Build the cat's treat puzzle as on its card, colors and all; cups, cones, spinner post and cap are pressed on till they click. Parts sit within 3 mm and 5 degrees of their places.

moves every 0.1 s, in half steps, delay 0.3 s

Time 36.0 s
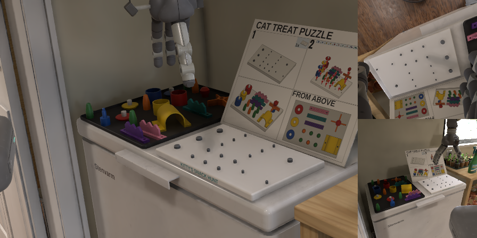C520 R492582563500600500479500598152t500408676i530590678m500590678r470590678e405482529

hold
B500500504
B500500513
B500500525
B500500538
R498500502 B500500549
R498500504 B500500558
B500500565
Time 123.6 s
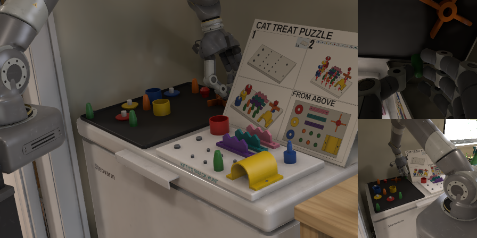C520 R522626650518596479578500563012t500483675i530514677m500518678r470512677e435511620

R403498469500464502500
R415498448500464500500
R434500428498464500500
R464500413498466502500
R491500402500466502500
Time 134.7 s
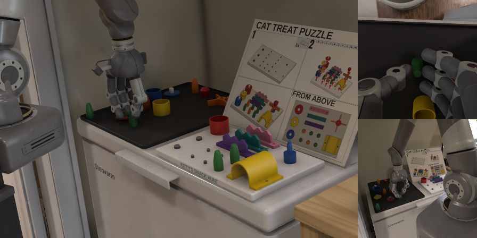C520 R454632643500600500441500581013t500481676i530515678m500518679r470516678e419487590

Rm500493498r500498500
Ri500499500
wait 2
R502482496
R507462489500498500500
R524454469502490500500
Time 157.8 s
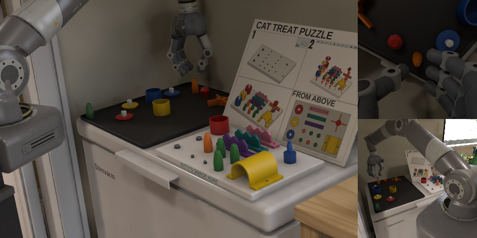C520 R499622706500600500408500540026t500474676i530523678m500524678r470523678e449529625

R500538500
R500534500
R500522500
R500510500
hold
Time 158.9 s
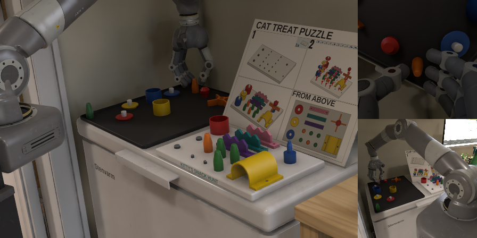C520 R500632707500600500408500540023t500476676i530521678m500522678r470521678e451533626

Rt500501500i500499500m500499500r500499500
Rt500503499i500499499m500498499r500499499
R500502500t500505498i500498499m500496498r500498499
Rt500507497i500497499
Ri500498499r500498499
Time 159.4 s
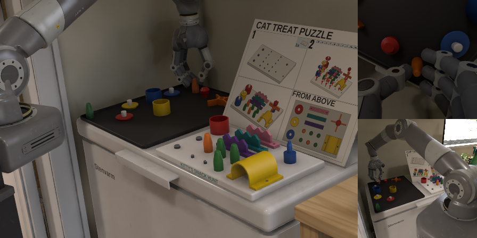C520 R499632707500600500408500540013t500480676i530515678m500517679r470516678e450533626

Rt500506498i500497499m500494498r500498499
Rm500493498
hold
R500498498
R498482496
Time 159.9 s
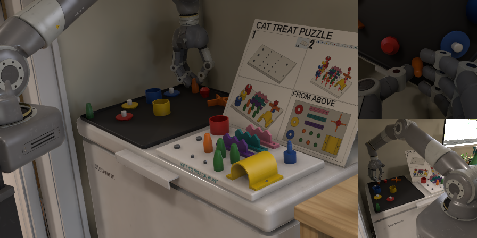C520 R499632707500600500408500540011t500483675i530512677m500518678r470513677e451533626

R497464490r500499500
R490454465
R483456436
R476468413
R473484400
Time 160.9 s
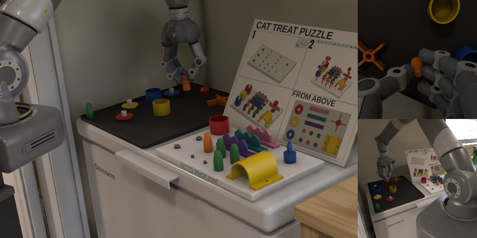C520 R492622679501600501408501540011t500483675i530511677m500518679r470512676e445508607

R474500396
R474500394
R476500395
R482498395
R486498394
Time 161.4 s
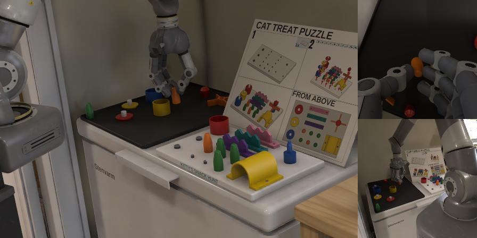C520 R484622650501600501408500540011t500483675i530511677m500518679r470512676e437493589

R492500394
R498500393
R508500392
R514500393
R522500396
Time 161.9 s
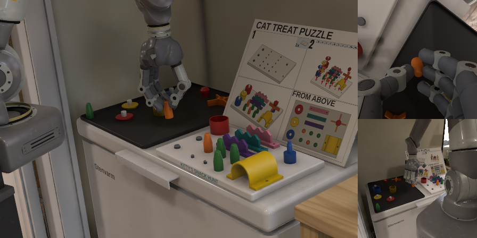C520 R480621621501600501408500540011t500483675i530511677m500518679r470512676e426485575

R530500397
R540500400
R546500403
R548500403
R547500405
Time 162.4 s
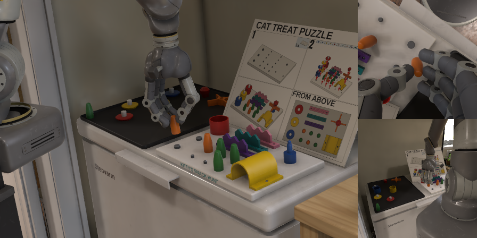C520 R486621592500600501408500540011t500483675i530511677m500518679r470512676e421482566

R544504413
R539508424
R528512447
R516514470
R505510489
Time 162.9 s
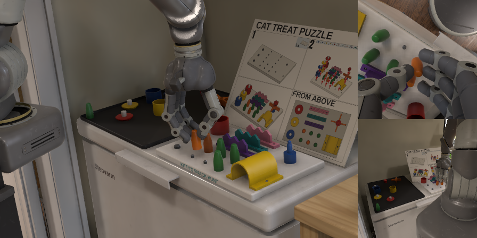C520 R499622566500600501408500540011t500483675i530511677m500518679r470512676e427484559

hold
R500500500t500504499m500491497
hold
hold
R498504500
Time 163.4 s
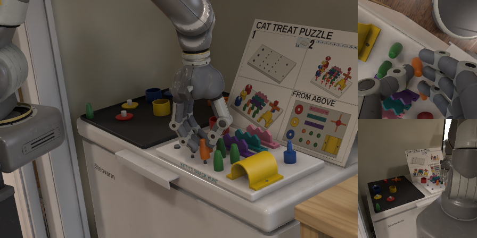C520 R502624560500600500408500540011t500483675i530511677m500518679r470512676e431486557

R498508500
R498508500
R500508500
R500510500
R502510500
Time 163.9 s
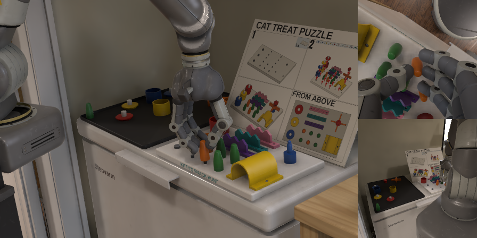C520 R502626560500600500408500540011t500482675i530511677m500517678r470512676e432486557

R502510500
R504508498
hold
hold
R502508500t500507498i500499500m500491497r500499500
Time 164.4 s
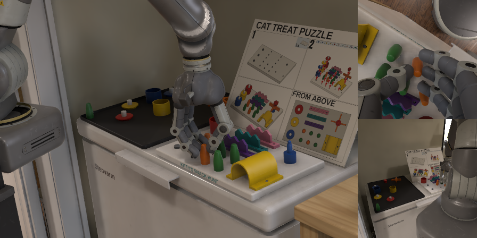C520 R502628560500600500408500540011t500482675i530511677m500517678r470512676e434487557

R504510498t500509496i500497499m500489496r500497499
R504512498t500510496
R504516498t500508497
R502520498m500489497
R502522498t500511496i500499500m500489498r500499500
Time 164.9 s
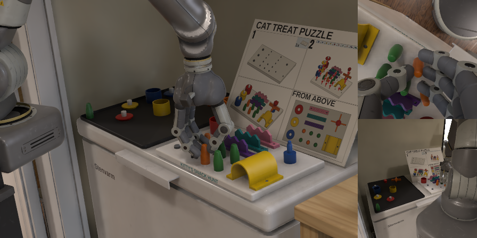C520 R503628560500600500408500540010t500484675i530509676m500518678r470510676e435487556

R502522498t500511496
Rt500511496i500498500m500487498r500498500
R500522500i500499499m500486497
Rt500509497r500499500
hold
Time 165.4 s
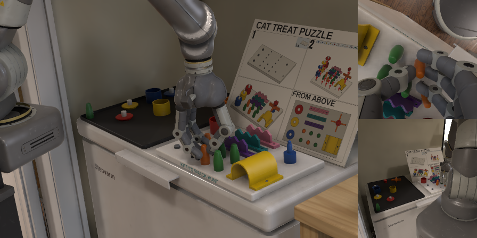C520 R503629560500600500408500540011t500487673i530507676m500521678r470509676e436488556

Rt500507498i500501501m500486497r500501500
R500518500
R498510502
R498500502
R498496502m500487497
R500494500
Rt500507497i500501500m500488497r500501500
Rt500506498m500489497r500501501
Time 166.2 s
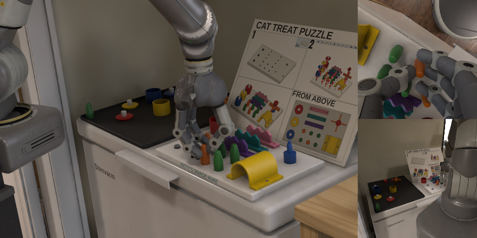C520 R503629560500600500408500540011t500486674i530507676m500521679r470508676e435488556

Rt500504499i500502501m500489497r500502501
Rt500503499m500490497r500502501
R500498500t500503499m500493498
R500500500t500501500i500500499m500498500r500499500
R498502502t500499500i500500499m500501500r500500499
Rt500498500i500502500m500502500r500502500
Rt500497499i500504500m500504499r500504500
Rt500496499i500505500m500505499r500505500
Rt500493500i500509501m500502499r500508501
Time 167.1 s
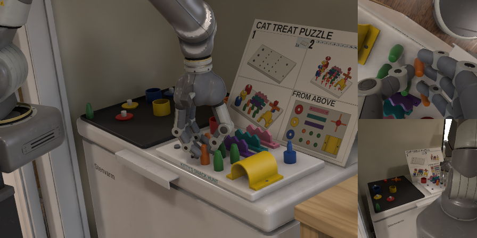C520 R503628560500600500408500540014t500484675i530509676m500522680r470510676e434487556

Rt500494501i500509502m500499499r500508501
Rm500497499
R500498500i500504501r500504501
R498484504
R492470513t500498500i500503500m500500499r500503500
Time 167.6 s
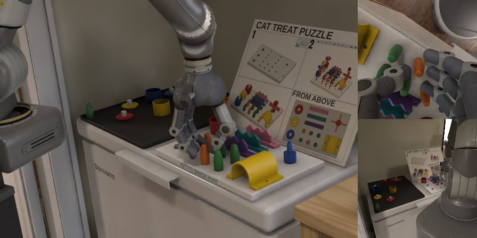C520 R502628560500600500408500540024t500477675i530519677m500525679r470519677e434487557

R479466538r500502500
R467470563t500498500m500501500
R459482580
R454492587
R451498591
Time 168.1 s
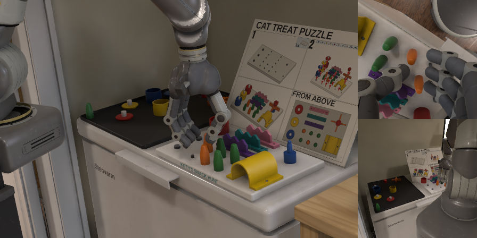C520 R499622566501600500408500540024t500475676i530523678m500523678r470523678e429485558

R451500591
R451500593
R451500591
R449500591
R449500589
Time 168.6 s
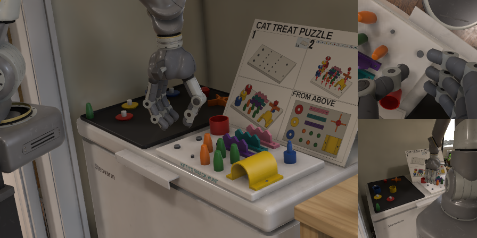C520 R486620590501600499408501540026t500474676i530523678m500524678r470523678e421482565

R447500589
R443500588
R440500586
R440500584
R436500581
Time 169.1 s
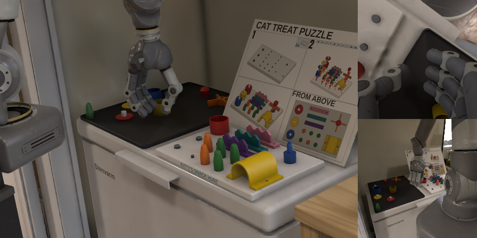C520 R472620615501600499408501540026t500474676i530523678m500524678r470523678e417482571

R432500579
R429500574
R427500572
R425500570
R422500567
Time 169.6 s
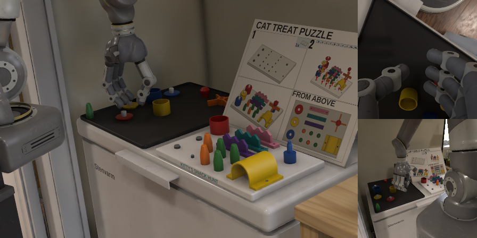C520 R454620638501600499408501540026t500474676i530523678m500524678r470523678e416482578

R420500565
R420500563e503510530
R427502558
R438504551
R453504537
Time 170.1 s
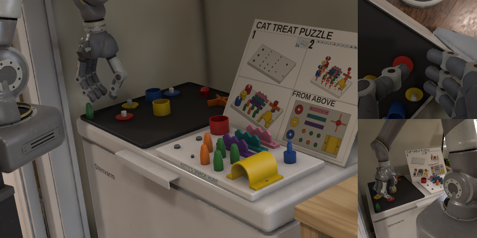C520 R433620657501600499408501540026t500474676i530523678m500524678r470523678e414484586

R471506523
R489504511
R498502502
hold
hold
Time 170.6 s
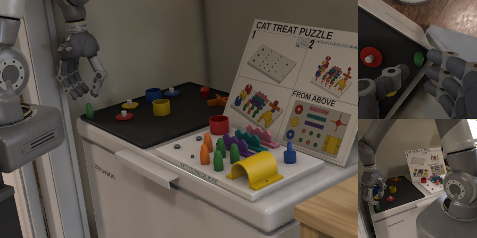C520 R420622667501600500408501540026t500474676i530523678m500524678r470523678e415487594

hold
hold
R500512502
R500524502
R500534502
R498540500
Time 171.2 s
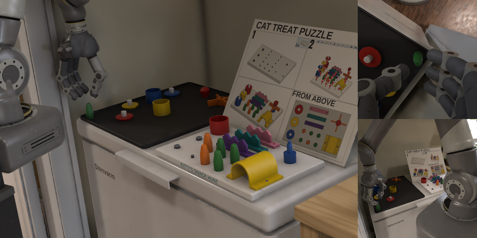C520 R420622667500600500408500540026t500474676i530523678m500524678r470523678e415487594

R500534500
R500524500
R500510500
hold
hold
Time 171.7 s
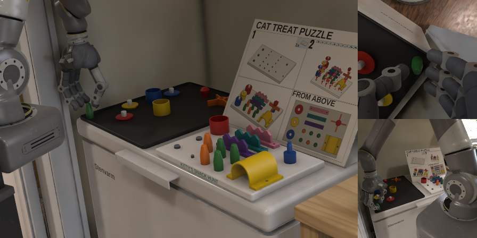C520 R420631668500600500408500540026t500474676i530523678m500524678r470523678e418490600

Rt500505500i500496500m500495500r500496500
hold
Ri500496500m500495500
Rt500504500i500496500m500495500r500496500
Rt500504500i500496500m500495500r500496500
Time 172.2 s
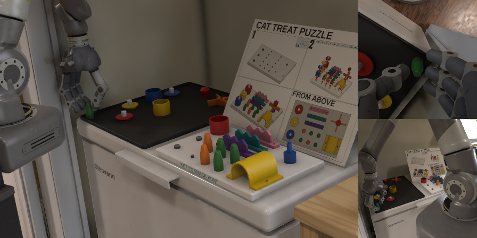C520 R420632668500600500408500540022t500476676i530522678m500522678r470521678e418490600

Rt500504500i500496500r500496500
Rt500501500i500501500m500499499r500501500
Rt500503499i500500499m500498499r500501500
Rt500506497i500499499m500496498r500499499
Rm500495498
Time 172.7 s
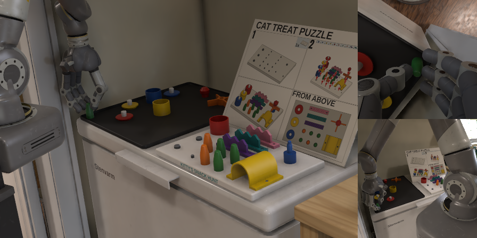C520 R420632668500600500408500540013t500481676i530516678m500517679r470516678e418490600

Rt500506497i500497499m500494498r500497499
Rt500505498i500498500
Rm500493498
hold
hold
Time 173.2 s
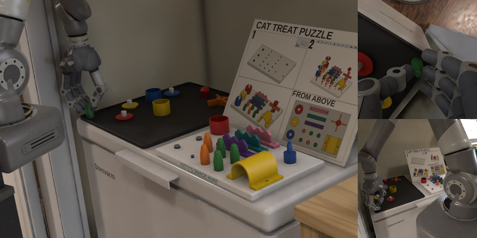C520 R420632668500600500408500540011t500483675i530515677m500518678r470515677e418490600

R502484498
R507466493
R519454472
R536456450
R552470434
R561486425
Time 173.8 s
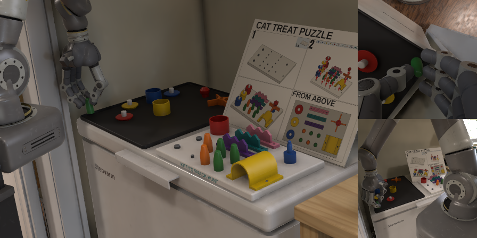C520 R421627666500600500408500540011t500483675i530514677m500518679r470514677e417489598

R564494419
R562498417
R562500417
R564500419
R564500419
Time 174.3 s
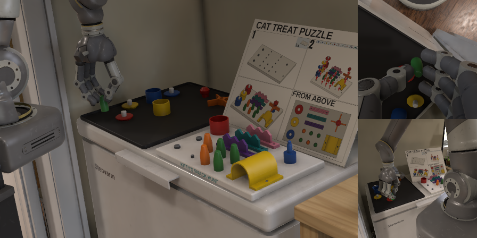C520 R436621647500600500408500540011t500483675i530514677m500518679r470514677e413482582

R564500419
R562500419
R564500419
R564500417
R562500417
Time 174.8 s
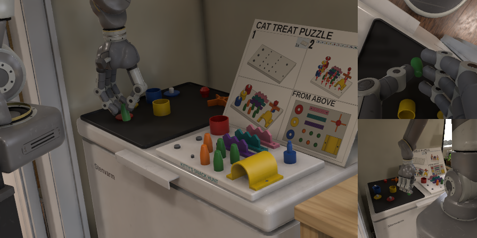C520 R453621624500600501408500540011t500483675i530514677m500518679r470514677e410480573

R562500419
R564500419498500500500
R564500419t500504499m500492497
R564500419
R562500417
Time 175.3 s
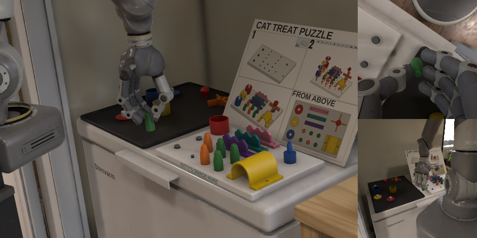C520 R471621601500600501408499540011t500483675i530514677m500518679r470514677e412480567

R562502419
R557504426
R548508437
R533512458
R521514476
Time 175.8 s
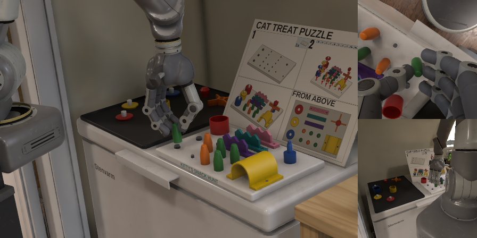C520 R488622578499600500408499540011t500483675i530514677m500517678r470514677e420482563

R509510491
hold
hold
R498504500
R500508498
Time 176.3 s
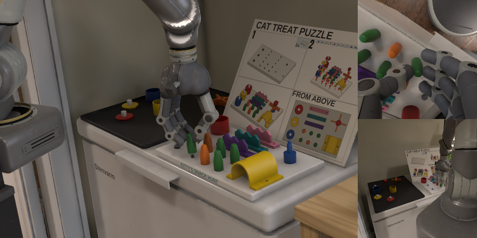C520 R495625570500600500408500540011t500483675i530514677m500517678r470514677e427484561

R500508498
R500508500
R500510500
R502510500
R504510498
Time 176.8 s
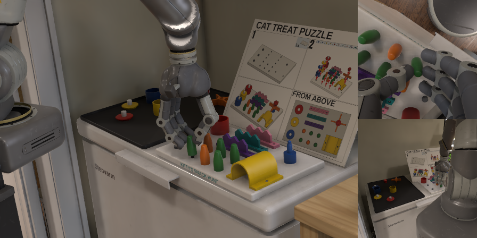C520 R495626570500600500408500540011t500483675i530514677m500517678r470514677e428484561

R504508498
hold
hold
R502506498t500510496i500496498m500489496r500497499
R504508498t500517493i500493497m500485495r500493498
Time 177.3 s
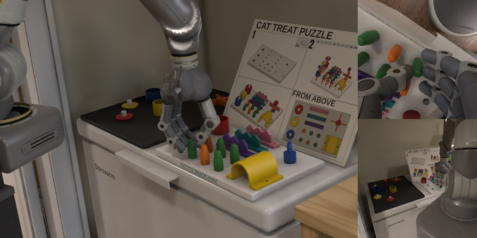C520 R495628570500600500408500540011t500483675i530514677m500517678r470514677e430485561

R504512498t500518492i500492497m500484494r500492497
R504516498m500482494
R502520498t500514494m500482494
R502522498t500515493i500500501m500485496r500500501
Rt500514494r500501501
R500522498t500513495
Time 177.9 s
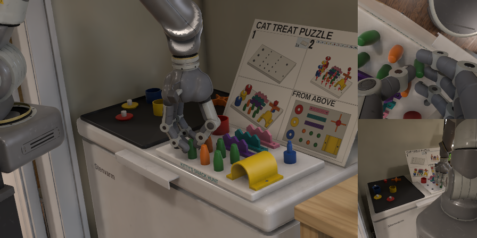C520 R496629569500600500408500540010t500487673i530506674m500520678r470506674e431486561

Rt500512495i500501500m500484497
Rt500511495r500501500
hold
R498520500
R498518500
R498510500
R496500502t500509496i500501500m500484496r500501500
R496496502m500484496
R498494500
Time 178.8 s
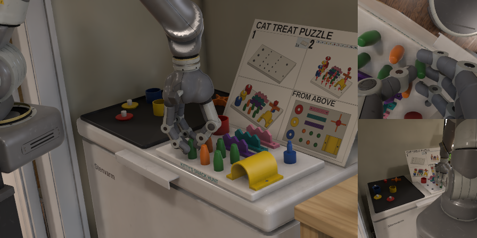C520 R496629569500600500408500540010t500488672i530507675m500522678r470508675e432486561

Rt500511495m500485496
hold
hold
R498498500t500506498m500493498
R498500500t500499500m500500499
Rt500499500i500502500m500502500r500502500
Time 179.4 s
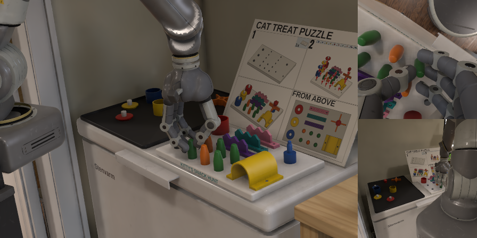C520 R496628569500600500408500540011t500487674i530508675m500521679r470509675e431486561

Rt500497500i500503500m500503500r500503500
Rt500497500i500505500m500504500r500505500
Rt500497500
Rt500497500m500501500
Rt500497500i500505501m500499499r500504501
R500498502t500496501i500506502m500497499r500506502
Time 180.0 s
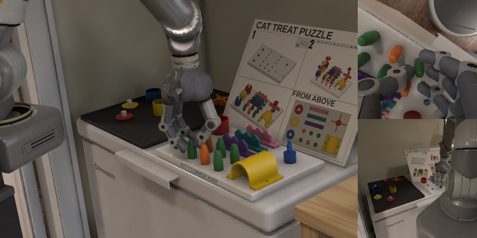C520 R495628569500600500408500540018t500483674i530512675m500525679r470512675e430485561

R500482504t500496501i500507502r500506502
R501464512t500493501i500509502m500501499r500509502
R502454538t500485501i500515502m500510500r500515502
R502456567500502500500t500481501i500519501m500516500r500519501
R506472591
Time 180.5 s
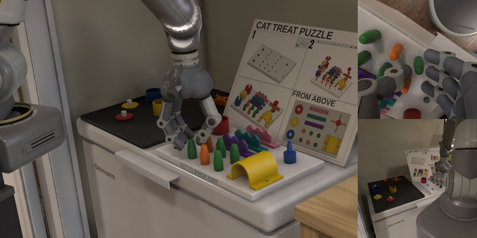C520 R496626570500600500408500540021t500478675i530519677m500524678r470519676e429485561

R506488603500502502500
R507498610
R509500610500502500500
R512500608
R516500607502502500500
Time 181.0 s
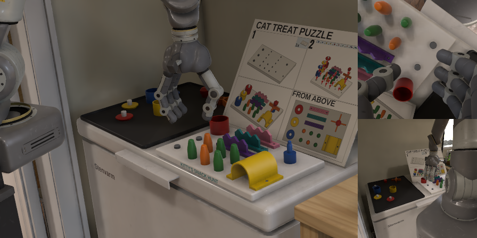C520 R497618592499600500409500542055t500460676i530539678m500539678r470538678e426484566

R520500607502504500500
R522500607
R524500607500502498500
R528500606502502498500
R530502604502502498500
